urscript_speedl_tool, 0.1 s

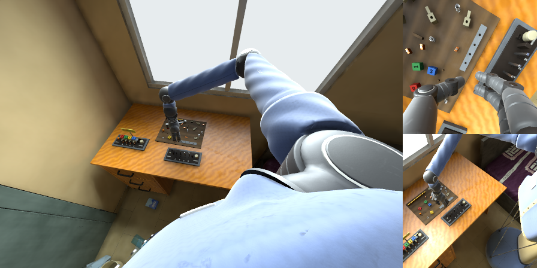R -183 808 582, 0 100 -1, 21 -1 -98, 21, tips 0 -22 176, 15 21 178, -15 21 178. Base. Head -30 53. Camera 1666, 0 80 60, 100 0 0

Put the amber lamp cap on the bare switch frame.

speedl(in_tool([-0.161, -0.215, 0.048, 0.00, 0.00, 0.00]), a=5)
rq_move(219)
set_thumb([0.000, 0.000, 0.000])
set_index([0.000, 0.000, 0.000])
set_middle([0.000, 0.000, 0.000])
set_base([0.000, 0.000, 0.00])
set_head([0.00, 0.00])
